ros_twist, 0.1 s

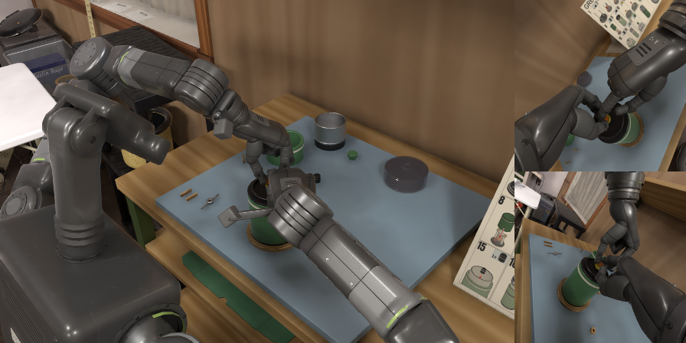R 409 -53 130, 26 33 -91, 58 70 42, 0, tips 33 78 95, 29 116 119, 5 40 64, -10 38 59, -22 37 54. L 437 2 161, 0 0 -100, -86 52 0, 9, tips 15 -34 124, 24 -56 126, 6 -59 126, -10 -43 56, -22 -42 51. Base. Camera -84 -587 745, 52 62 -59, 74 -67 -6

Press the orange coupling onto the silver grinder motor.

right_twist: {linear: {x: 0.000, y: 0.000, z: 0.000}, angular: {x: 0.00, y: 0.00, z: 0.00}}
right_gripper: {position: 0.000}
right_thumb: {thumb_x: 0.000, thumb_y: 0.000, thumb_z: 0.000}
right_index: {index_x: 0.000, index_y: -0.010, index_z: 0.000}
right_middle: {middle_x: 0.000, middle_y: 0.000, middle_z: 0.000}
right_ring: {ring_x: 0.000, ring_y: 0.000, ring_z: 0.000}
right_little: {little_x: 0.000, little_y: 0.000, little_z: 0.000}
left_twist: {linear: {x: 0.000, y: 0.000, z: 0.000}, angular: {x: 0.00, y: 0.00, z: 0.00}}
left_gripper: {position: 0.000}
left_thumb: {thumb_x: 0.000, thumb_y: 0.000, thumb_z: 0.000}
left_index: {index_x: 0.000, index_y: 0.000, index_z: 0.000}
left_middle: {middle_x: 0.000, middle_y: 0.000, middle_z: 0.000}
left_ring: {ring_x: 0.000, ring_y: 0.000, ring_z: 0.000}
left_little: {little_x: 0.000, little_y: 0.000, little_z: 0.000}
cmd_vel: {linear: {x: 0.000, y: 0.000}, angular: {z: 0.00}}
